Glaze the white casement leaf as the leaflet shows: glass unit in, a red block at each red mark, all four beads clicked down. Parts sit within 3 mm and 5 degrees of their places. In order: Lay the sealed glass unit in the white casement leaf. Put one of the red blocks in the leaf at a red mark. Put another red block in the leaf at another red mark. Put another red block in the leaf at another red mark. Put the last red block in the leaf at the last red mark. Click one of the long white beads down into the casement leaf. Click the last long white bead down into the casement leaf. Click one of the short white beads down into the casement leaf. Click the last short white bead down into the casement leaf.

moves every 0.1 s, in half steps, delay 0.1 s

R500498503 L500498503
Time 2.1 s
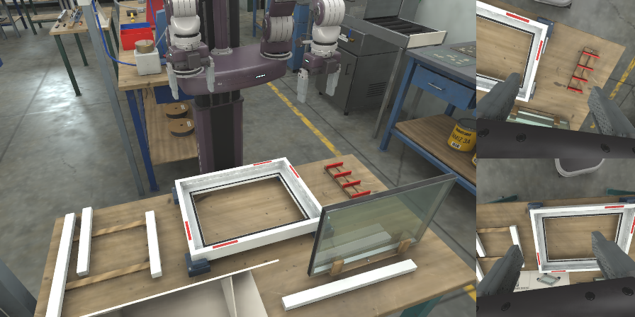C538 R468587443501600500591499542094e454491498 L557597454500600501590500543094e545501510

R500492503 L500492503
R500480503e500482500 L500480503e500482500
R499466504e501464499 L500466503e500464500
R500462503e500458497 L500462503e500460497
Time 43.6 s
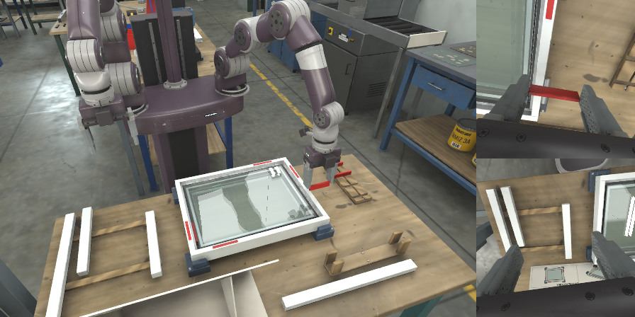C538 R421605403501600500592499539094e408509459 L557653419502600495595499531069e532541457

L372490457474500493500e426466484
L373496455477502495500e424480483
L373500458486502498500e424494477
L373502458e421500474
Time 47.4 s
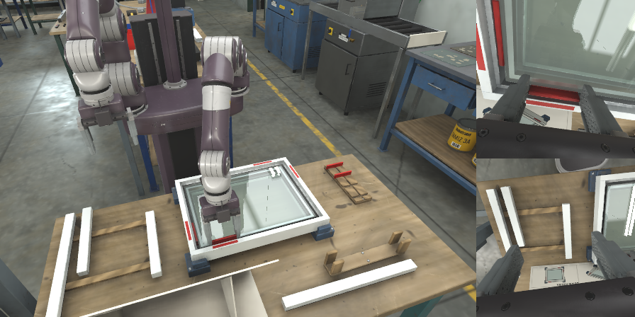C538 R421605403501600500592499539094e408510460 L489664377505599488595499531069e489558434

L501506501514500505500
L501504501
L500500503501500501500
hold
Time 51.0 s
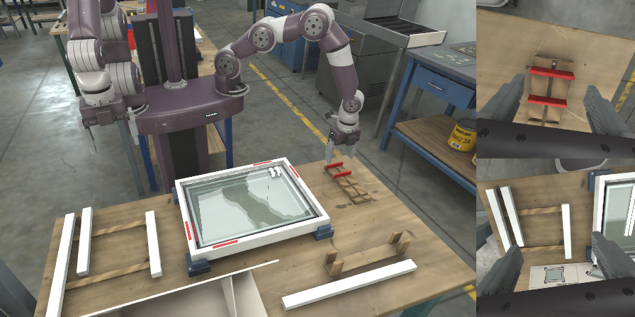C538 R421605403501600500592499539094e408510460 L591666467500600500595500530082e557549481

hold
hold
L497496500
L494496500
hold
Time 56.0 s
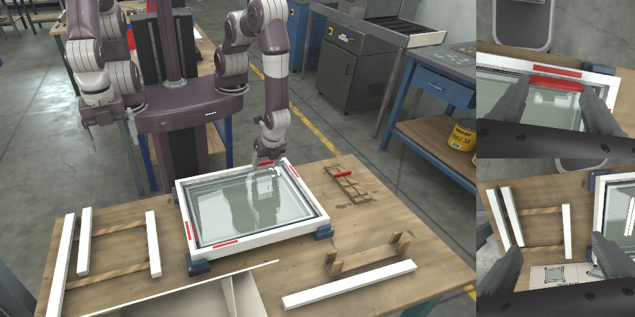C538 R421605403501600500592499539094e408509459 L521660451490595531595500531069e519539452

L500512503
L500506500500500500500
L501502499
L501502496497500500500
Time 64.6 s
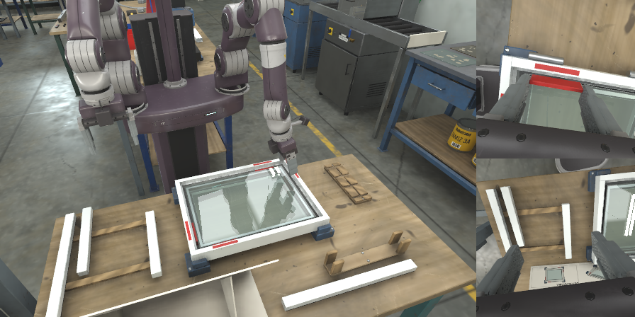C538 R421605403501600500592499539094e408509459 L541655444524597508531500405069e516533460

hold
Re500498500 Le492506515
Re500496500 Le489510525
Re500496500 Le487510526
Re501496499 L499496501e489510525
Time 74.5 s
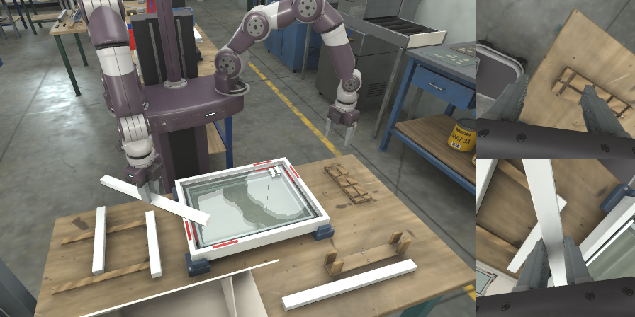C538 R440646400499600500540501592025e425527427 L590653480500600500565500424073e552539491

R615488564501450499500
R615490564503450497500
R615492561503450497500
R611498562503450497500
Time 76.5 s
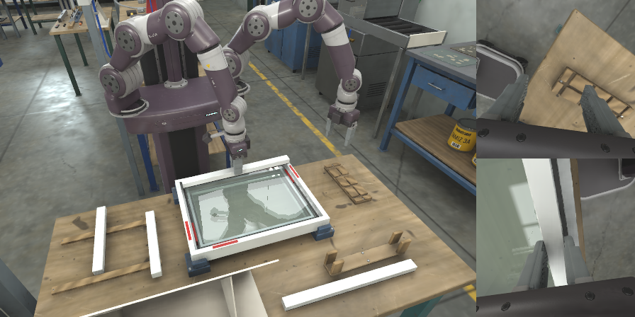C538 R497658443502600501470500595025e463539452 L591653480500600500565500424073e551539491

R486506504499500501500
R492508506497500506500
R497512506
R501510501 L499498501
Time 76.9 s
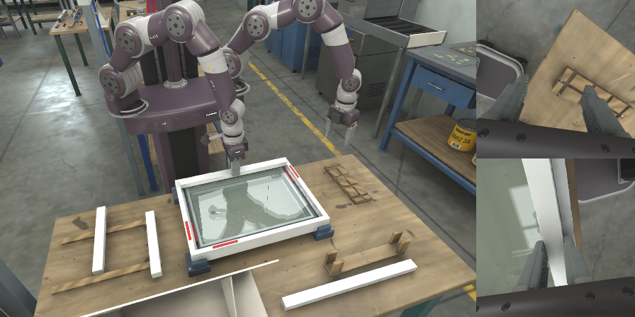C538 R495660443500600500470500595025e464541452 L590653480500600500565500424073e551539491

R500510500
hold
hold
R499518501
R499524501
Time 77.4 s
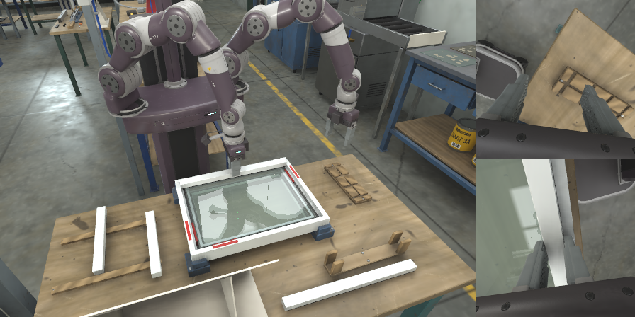C538 R495660443500600500470500595025e465541452 L590653480500600500565500424073e552539491

R499524501
R499522501
R499508501
R499494501
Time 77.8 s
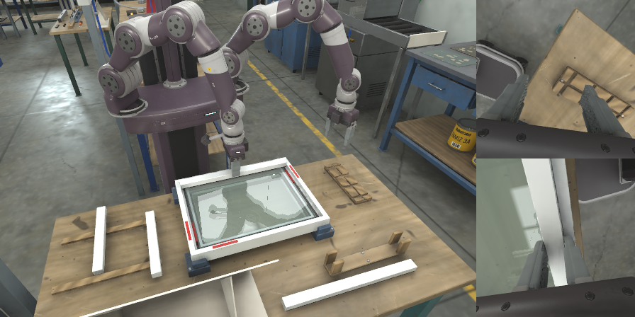C538 R495660443500600500470500595025e465542452 L590653480500600500565500424073e552539491

R499492501
R499490501
hold
hold
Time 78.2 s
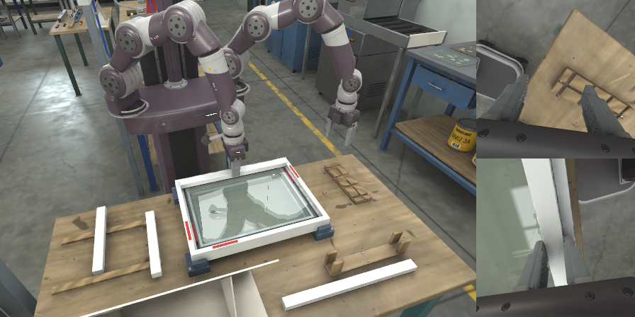C538 R495660443500600500470500595025e464541452 L591653480500600500565500424073e551539491

R499492501501500501519
hold
hold
R496498502500500500500
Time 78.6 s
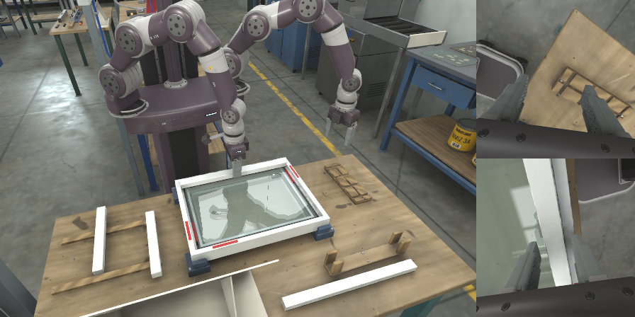C538 R496659443500600500470500595044e464541452 L591653480500600500565500424073e551539491

R496496502
R494474500
R484454494500504500500
R452456476500518500500
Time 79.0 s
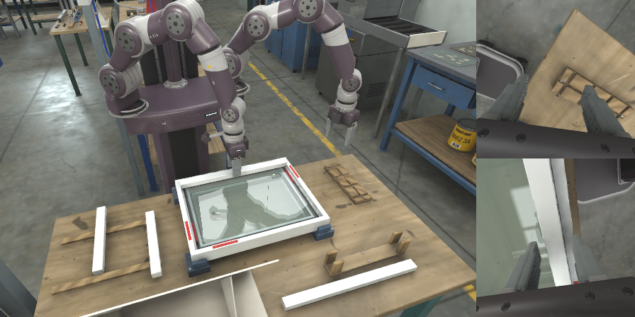C538 R495657443500600500470500595044e463539453 L591653480500600500565500424073e551539491

R417472455500530500500e456460468 Le500502503
R395488440500538500500
R386498435500542500500
R382506434500544500500
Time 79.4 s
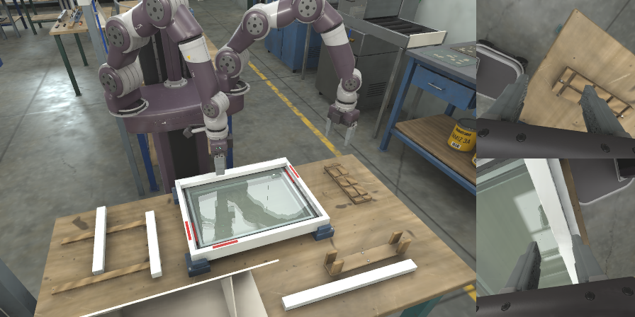C538 R481651435500600500489500599044e453531447 L590653480500600500565500424073e551539491

R381508435500544503500
R381510435500544503500
R379512434499544501500
R380516432499544501500
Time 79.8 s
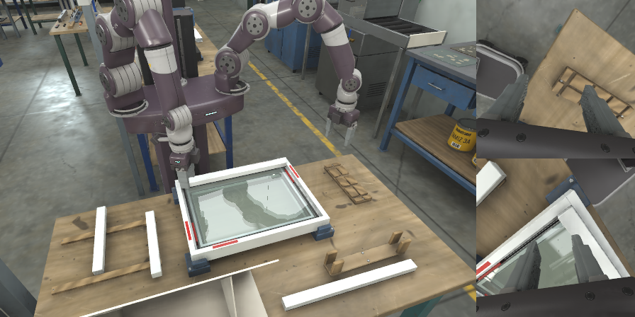C538 R456652420501600501521499598044e440529435 L590653480500600500565500424073e551539491

R381520435499544501500
R381524435497544503500
R382528437497546503500
R385530436499546501500
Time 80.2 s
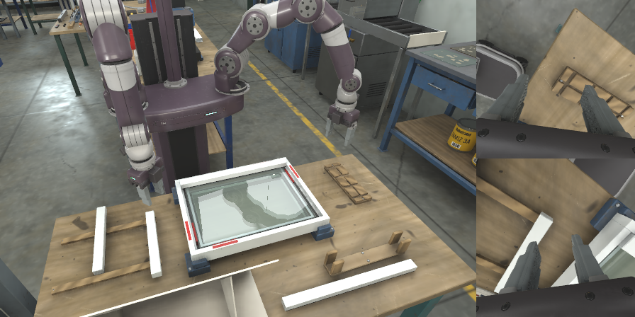C538 R432657406501600501551499586044e424532422 L590653480500600500565500424073e551539491

R389530440499544501500
R414522455500534503500
R443512473500522503500
R471504487497512503500
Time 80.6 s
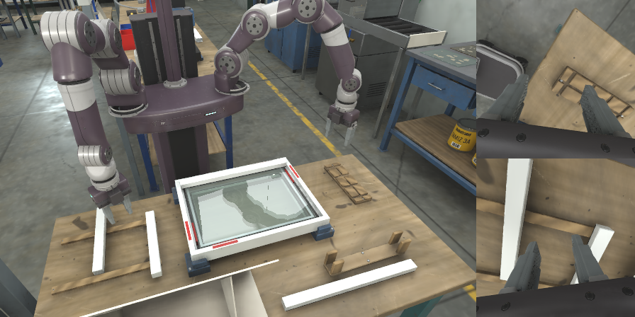C538 R411662393501600501574498567044e408538413 L590653480500600500565500424073e551539491

hold
hold
hold
B500501499
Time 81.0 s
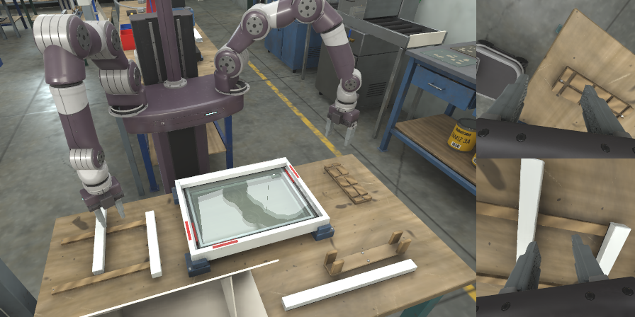C538 R407663392500600500578500563044e406539412 L590653480500600500565500424073e551539491

B504507491
B510518477
B517530460
B522540447
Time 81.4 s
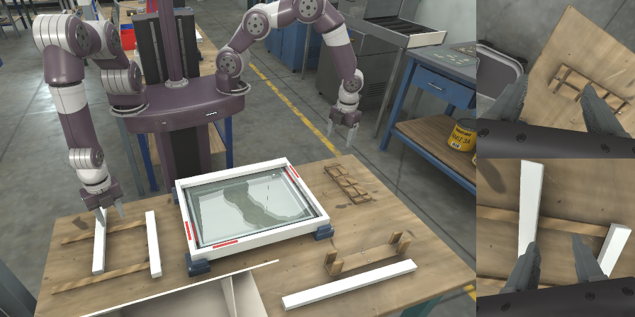C538 R406663393500600500580500560044e407539413 L592652475500600500562500422073e555539488

B527547437
B530551432
B530551431
B528548435
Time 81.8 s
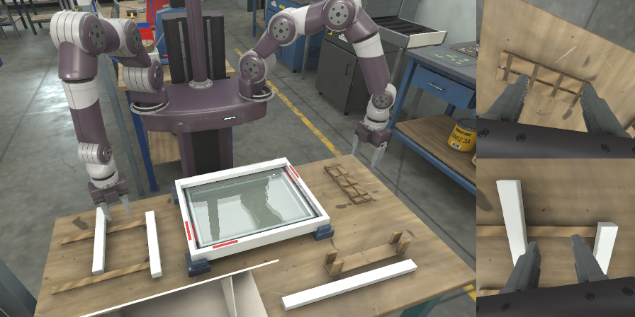C538 R410663398500600500589500545044e413539417 L608653446500600500547500412073e572539465

B524542443
B519533456
B512521471
B505509488
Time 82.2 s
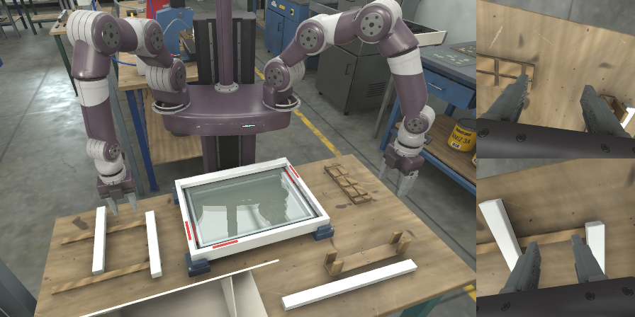C538 R414663401500600500596500530044e420539421 L617654415500600500532501405073e584539440

hold
hold
hold
hold
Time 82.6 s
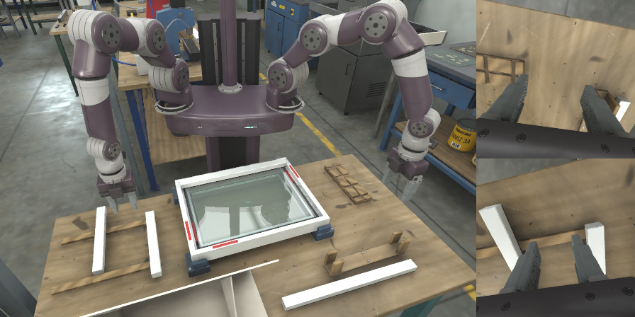C538 R413663402500600500596500527044e420539421 L616653412500600500530500404073e585539437

hold
hold
hold
hold
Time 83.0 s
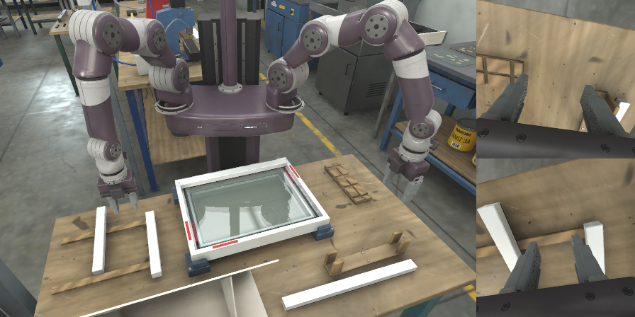C538 R414663402500600500596500528044e421539421 L617654411500600500530500404073e586539437

hold
L484498472500498500471
L467498444
L450486428500496500500
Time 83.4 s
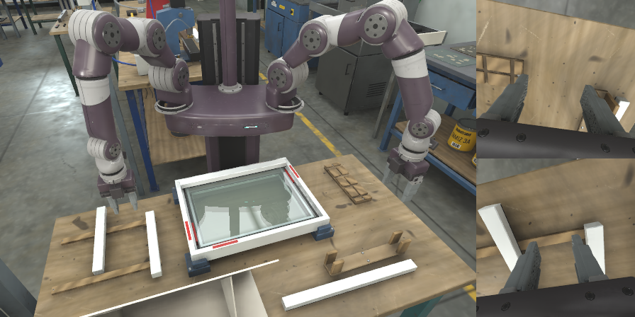C538 R414663402500600500596500527044e421539421 L616653409500600500530500405071e585539436

L437472424500494500500
L428466424497494500500
L428468422499494501500
L443482411499494501500
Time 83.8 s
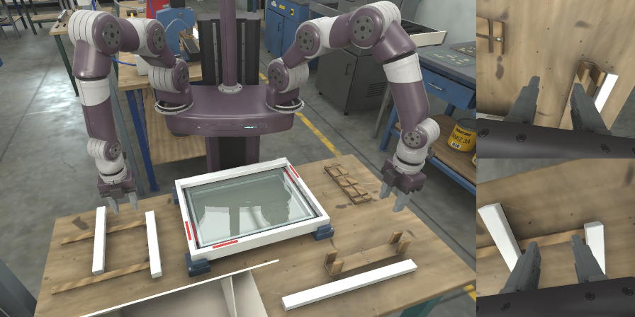C538 R414663402500600500596500528044e421539421 L604649393500600500534500406044e576538428

L464504403
L501538409499502501500
L533564422499508501500
L549582437497510500500
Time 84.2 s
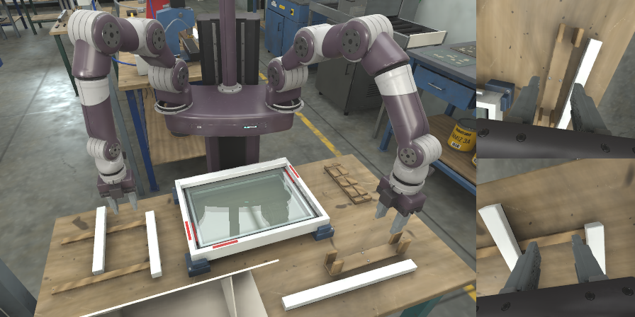C538 R414663402500600500596500528044e421539421 L596650373500600501535501407044e571546418

L548584449497510500500
L527562465
L503536479497504497500
L494516492497502497500
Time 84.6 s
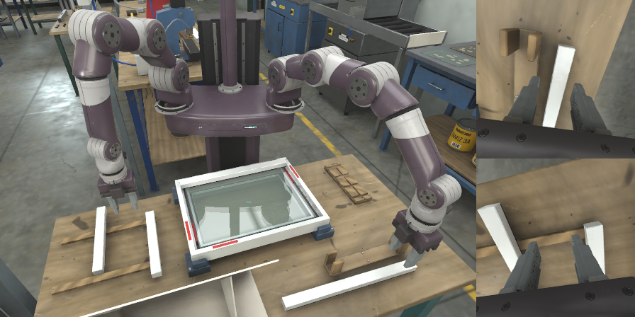C538 R414663402500600500596500528044e421539421 L605667362499600501529501404044e577568410

hold
hold
hold
L466500490
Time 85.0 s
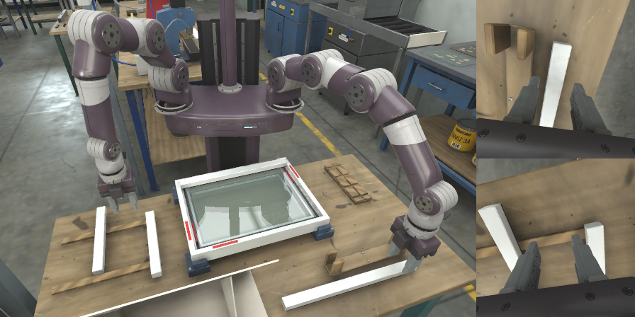C538 R414663402500600500596500528044e421539421 L604669360500600500529500404044e577570409

L427502480
L398502473
L391502472
L412502478
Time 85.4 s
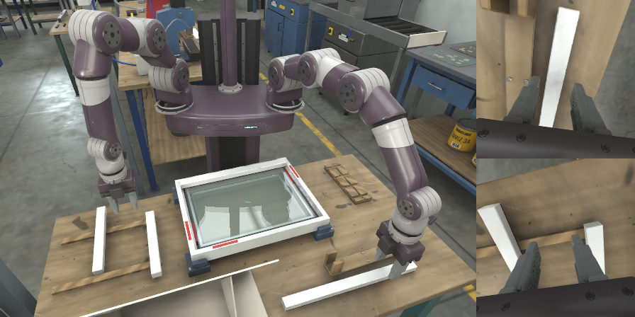C538 R414663402500600500596500528044e421539421 L591670356500600500529500404044e569568406

L445500486
L474500496
hold
hold
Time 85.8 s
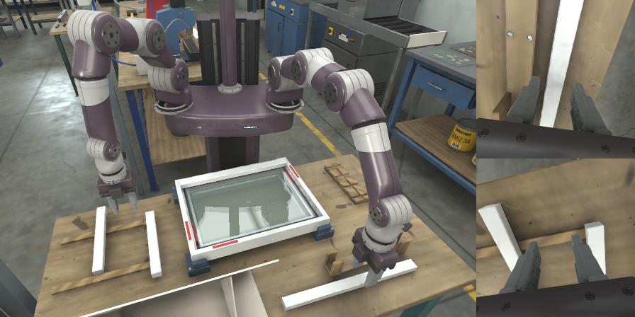C538 R414663402500600500596500528044e421539421 L578670353501600500529500404044e562567403

hold
L501514501
L501530501
L501530501
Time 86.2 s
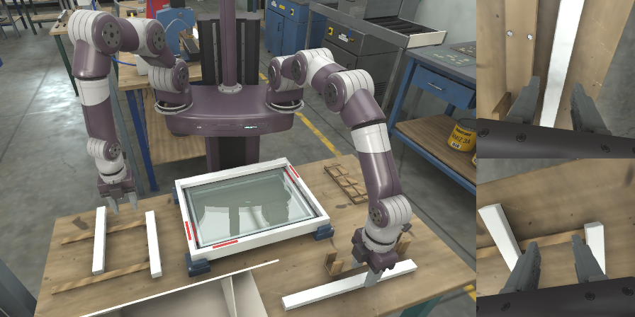C538 R414663402500600500596500528044e421539421 L578671353500600500529500404044e562568403

L500520500
L499510501
hold
hold
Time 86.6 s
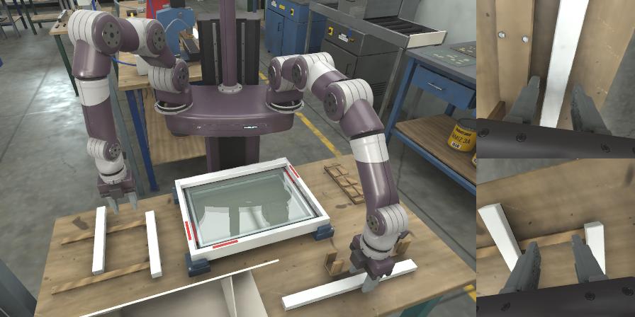C538 R414663402500600500596500528044e421539421 L578677353500600500529500404044e562573402

hold
L500498503500500500460
L500498503500500500460
L501498501500500500474
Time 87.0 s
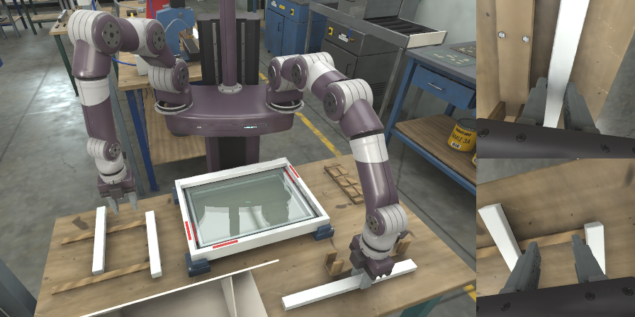C538 R414663402500600500596500528044e421539421 L578677353500600500529500404025e562573402

hold
hold
hold
L499462501
L496424504
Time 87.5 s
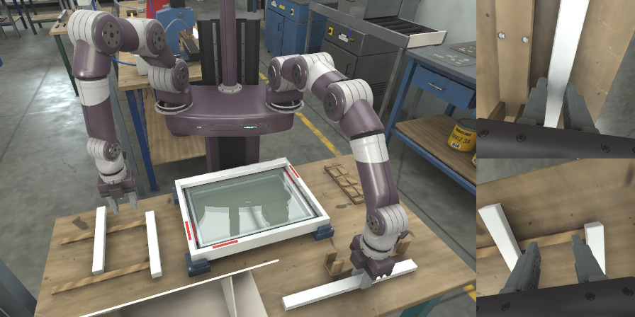C538 R414663402500600500596500528044e421539421 L578676353500600500529500404025e562573402

L487394515500508500500
L473382527500514500500
L451390545501516501500
L431410562501516501500
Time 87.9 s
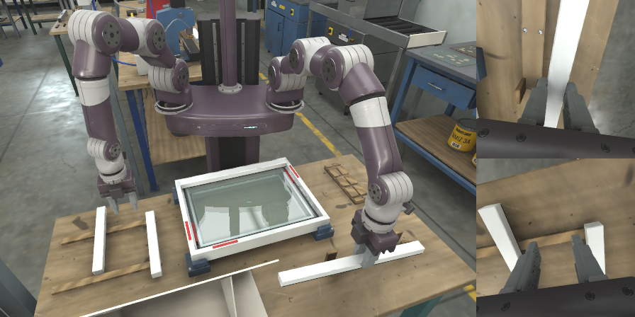C538 R414663402500600500596500528044e421539421 L574654356501600499522499403025e559555407

L414430571501514501500
L402444576503510500500
L395454575504508501500
L392458572
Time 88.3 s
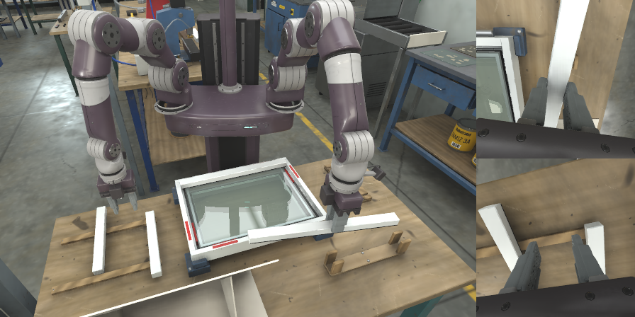C538 R414663402500600500596500528044e421539421 L556640371502600499514499401025e549535418

L390460565
L385460558500498503500
L381464554500496503500
L379470550503492503500
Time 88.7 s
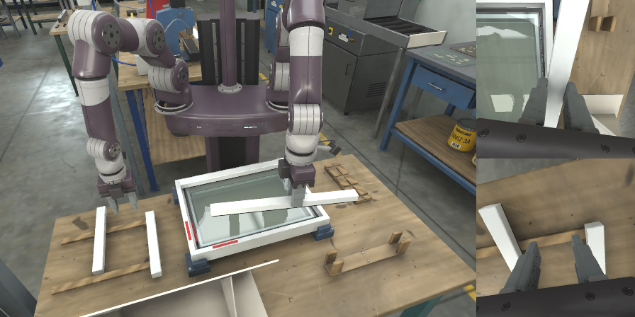C538 R414663402500600500596500528044e421539421 L532632383501600499513499401025e536524430

L376490545503488503500
L379514542502484504500
L397550536502482504500
L425574526500482503500
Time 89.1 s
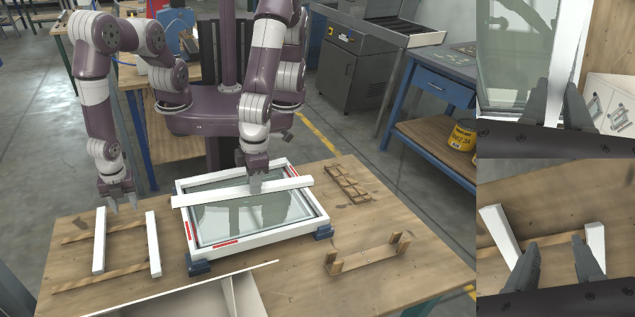C538 R414663402500600500596500528044e421539421 L507632392501600500523499403025e524522436

L465568512500488503500
L499544501500494503500
L510520501
hold
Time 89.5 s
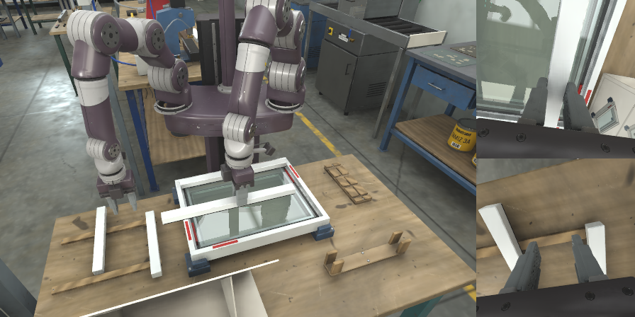C538 R413663402500600500596500528044e421539421 L501645394500600501530500405025e517529430

hold
hold
L528516490499500501500
L557532479
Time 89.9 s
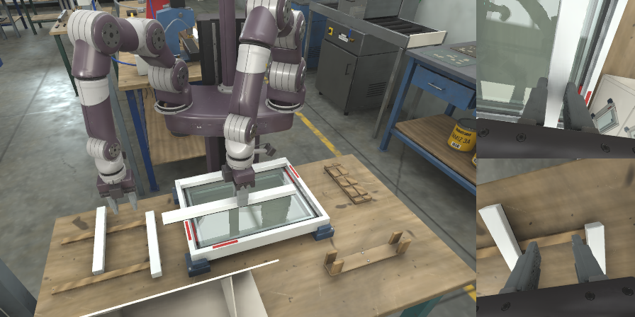C538 R413663402500600500596500528044e421539421 L501645394500600500530500405025e517530430

L579544472499498504500
L588550469
L567548477497498503500
L537542485
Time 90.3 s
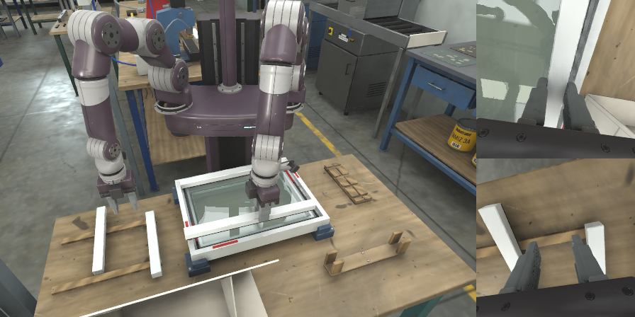C538 R414663402500600500596500528044e421539421 L517655387497600500531501405025e525536421

L522526496
L521510500499500499500
L516506501500500494500
L510510498501502493500
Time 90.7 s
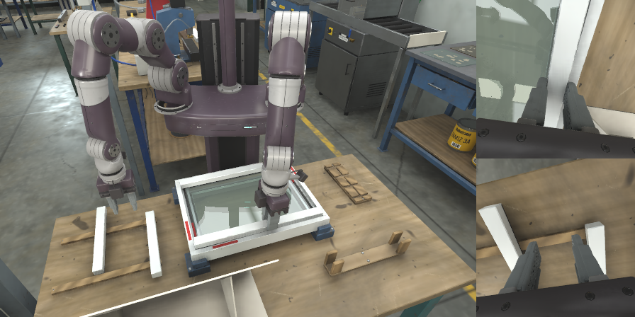C538 R413663402500600500596500527044e421539421 L521660386497600499532500405025e528540417

L508512497
L506512500500500500500
L504512501
hold
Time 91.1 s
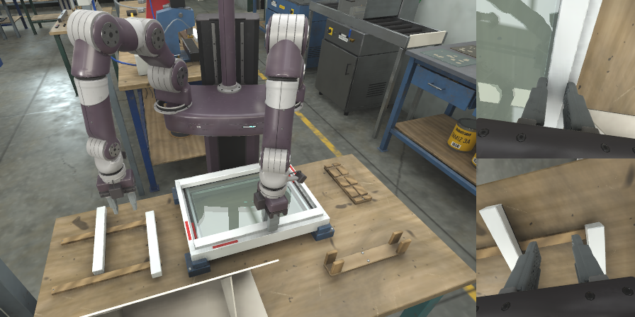C538 R413663402500600500596500528044e421539421 L521661386500600500531500405025e528542416

hold
L504520501
L503528503
L503528503
L503526503
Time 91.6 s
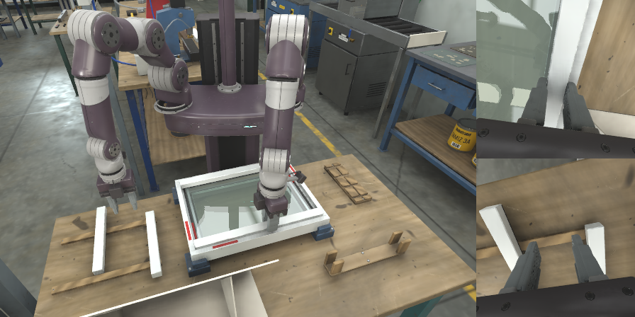C538 R413663402500600500596500528044e421539421 L521661385500600499531499405025e527542416

L503510503
L503494503
L503492503
L503490503
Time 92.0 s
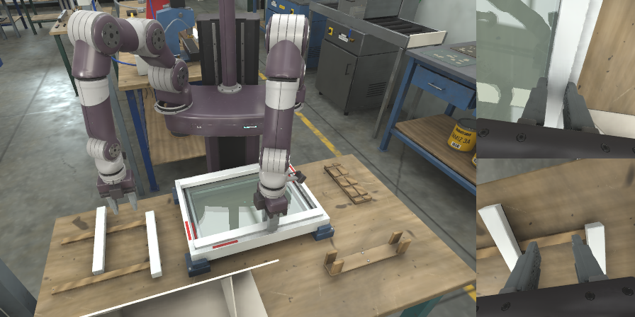C538 R413663402500600500596500528044e421539421 L521661385500600499531499405025e527541417

hold
hold
L501492501500500500519
hold
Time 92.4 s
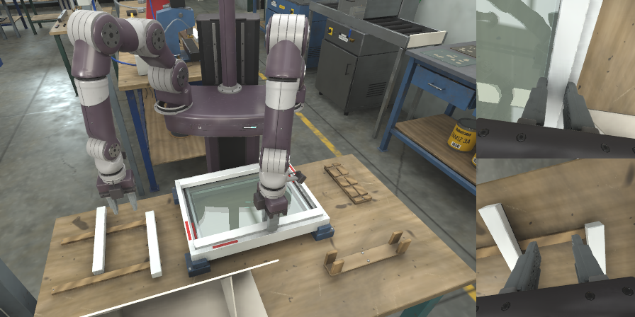C538 R414663402500600500596500528044e421539421 L521661385500600499531499405025e527541417

L503492503
hold
R496498502 L501496501
R464496508 L503474503
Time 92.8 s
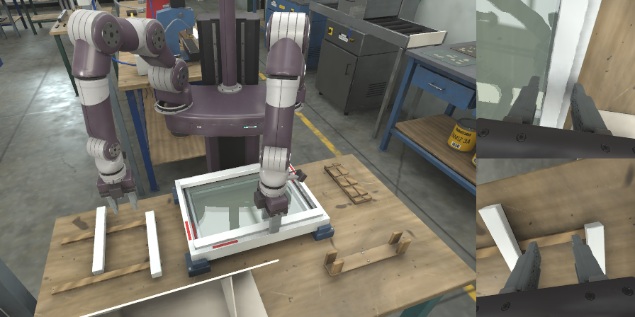C538 R414663402500600500596500528044e421539421 L522660386500600499531499405044e527541417

R427496512503500500500 L509452511500496500500
R409500512509500502500 L532452539500488500500
R408504503512498505500 L559466566501478499500
R440512486510498504500 L581482584503472500500
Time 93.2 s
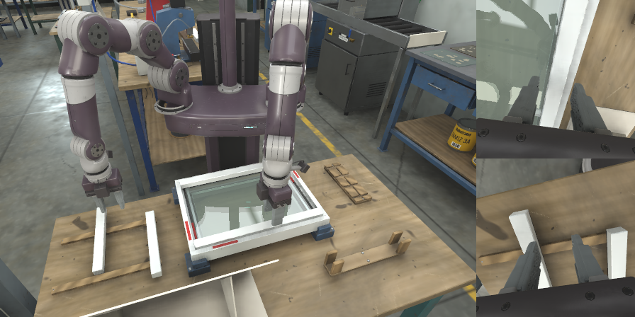C538 R401663403500600503596499528044e413540423 L524653389500600499535499406044e530534422

R476516476 L590492592501468501500e553468534
R496510480 L591496596500468500500
R500502494500500503500 L593498597501468499500
L593502600501466499500
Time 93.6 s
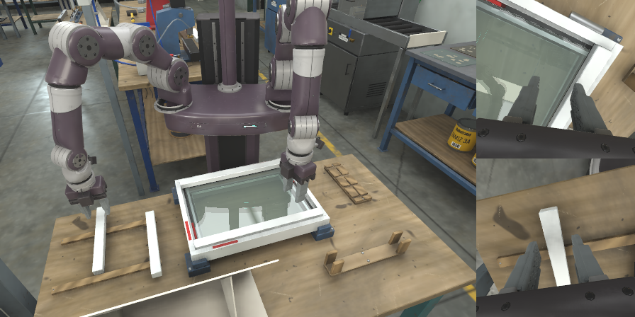C538 R393666399499600507596499529044e408545420 L542650407500600499554500416044e541527431

L593502600501466499500
L591504599501468499500
L591504599501468499500e565500562
R503500500e503502503 L590504600501468499500e559504578
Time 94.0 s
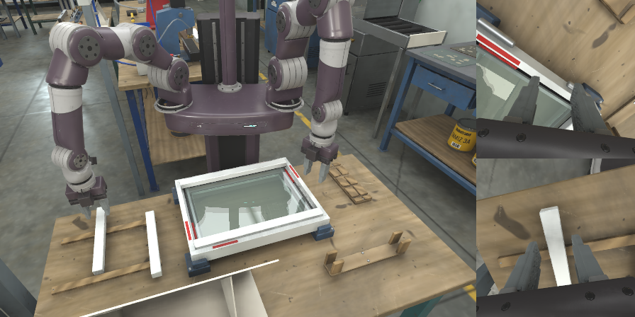C538 R392666399498600507596500528044e408546420 L560651427500600499573500432044e555525439

L592502602501466499500
L590500603503466500500
L590502603501468501500
L592500602500468500500
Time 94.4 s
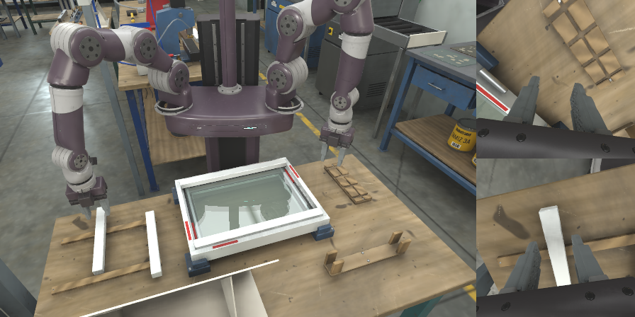C538 R393666399498600507596500528044e409546420 L578652448500600500587500451044e571525454

R500498503 L592498602500468497500
L589500605500466497500
L585502606501466499500
L582502603503466500500
